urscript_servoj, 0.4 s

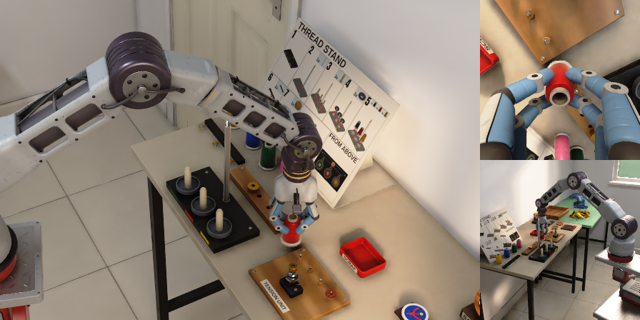R joints 89 52 77 0 51 -167, 294 -676 75, 1 -1 -100, 20 98 0, 13, tips 19 -14 145, 18 15 145, -18 14 145, -18 -15 146. Torso joints 420. Camera -892 -281 1363, 73 -17 -66, -20 -98 3
servoj([1.5481, 0.9009, 1.3517, 0.0066, 0.8833, -2.9194])
rq_move(229)
set_thumb([0.019, -0.014, 0.145])
set_index([0.018, 0.015, 0.145])
set_middle([-0.018, 0.014, 0.145])
set_ring([-0.018, -0.015, 0.146])
set_torso([0.420])

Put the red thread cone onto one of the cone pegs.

servoj([1.4930, 0.6986, 1.5939, 0.0059, 0.8406, -2.8398])
rq_move(255)
set_thumb([0.018, -0.004, 0.141])
set_index([0.018, -0.001, 0.138])
set_middle([-0.018, -0.002, 0.138])
set_ring([-0.018, 0.002, 0.138])
